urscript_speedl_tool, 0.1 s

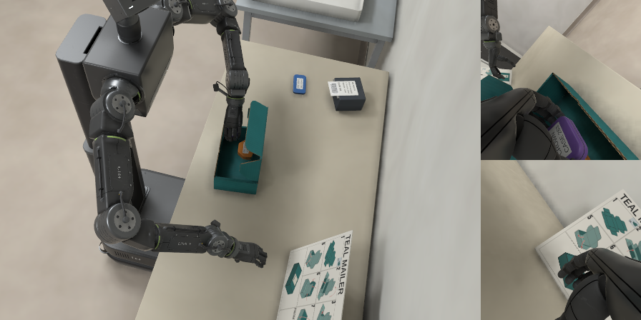R 112 1471 569, 13 99 -7, 99 -12 9, 62, tips 12 2 105, 18 77 105, 3 77 105, -10 77 102, -23 75 92. L 47 1454 1053, 9 100 3, 18 -5 98, 51, tips 12 -8 105, 18 -71 105, 4 -71 106, -11 -69 102, -23 -68 92. Base. Camera 2373, 5 84 54, 100 -6 0

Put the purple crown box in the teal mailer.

speedl(in_tool([0.000, 0.000, 0.000, 0.00, 0.00, 0.00]), a=5) # right
rq_move(59) # right
set_thumb([0.000, 0.000, 0.000]) # right
set_index([0.000, 0.000, 0.000]) # right
set_middle([0.000, 0.000, 0.000]) # right
set_ring([0.000, 0.000, 0.000]) # right
set_little([0.000, 0.000, 0.000]) # right
speedl(in_tool([0.018, -0.022, 0.116, 0.07, 0.20, -0.12]), a=5) # left
rq_move(140) # left
set_thumb([0.000, 0.000, 0.000]) # left
set_index([0.000, 0.000, 0.000]) # left
set_middle([0.000, 0.000, 0.000]) # left
set_ring([0.000, 0.000, 0.000]) # left
set_little([0.000, 0.000, 0.000]) # left
set_base([0.000, 0.000, 0.00])
